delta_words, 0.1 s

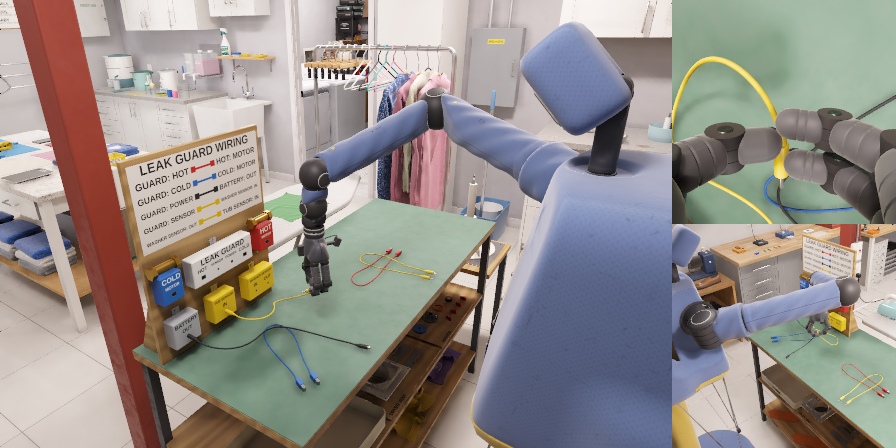R -79 743 1202, -2 100 -2, 41 -1 -91, 0, tips 0 -13 159, 15 4 160, -15 11 161. Base. Camera 843, -1 40 91, 100 2 0

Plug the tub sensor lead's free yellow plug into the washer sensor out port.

R left 17 away 6 cw 18t500518488i500485490m500484491 B500500500
